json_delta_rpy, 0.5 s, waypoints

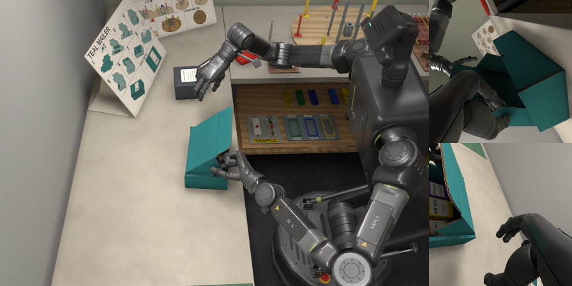R 574 -172 937, 25 -3 -97, 68 72 16, 61, tips 15 9 124, 24 85 125, 7 84 125, -10 40 66, -21 39 60. L 543 94 866, 95 -24 -22, 25 97 -1, 0, tips 14 -34 124, 20 -47 124, 5 -49 122, -10 -43 56, -22 -42 51. Base. Camera 572 926 1922, -2 -66 -75, -100 0 2

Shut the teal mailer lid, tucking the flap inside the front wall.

{"right": {"position": {"x": -1.8, "y": 24.4, "z": 33.7}, "rotation": {"roll": 8.9, "pitch": 21.0, "yaw": -23.3}, "grip": 0.64, "thumb": {"thumb_x": 0.0, "thumb_y": -0.2, "thumb_z": 0.0}, "index": {"index_x": 0.0, "index_y": 0.4, "index_z": 0.0}, "middle": {"middle_x": 0.0, "middle_y": 0.2, "middle_z": 0.0}, "ring": {"ring_x": -0.1, "ring_y": 0.0, "ring_z": -0.1}, "little": {"little_x": 0.2, "little_y": 0.4, "little_z": -0.3}}, "left": {"position": {"x": 0.8, "y": 0.7, "z": -1.8}, "rotation": {"roll": 0.1, "pitch": 0.1, "yaw": -0.1}, "thumb": {"thumb_x": 3.7, "thumb_y": -12.5, "thumb_z": -4.2}, "index": {"index_x": -0.5, "index_y": 11.9, "index_z": -5.1}, "middle": {"middle_x": 0.8, "middle_y": 1.8, "middle_z": -1.2}, "ring": {"ring_x": -0.1, "ring_y": -0.2, "ring_z": -0.3}, "little": {"little_x": 0.4, "little_y": 0.1, "little_z": 0.3}}}
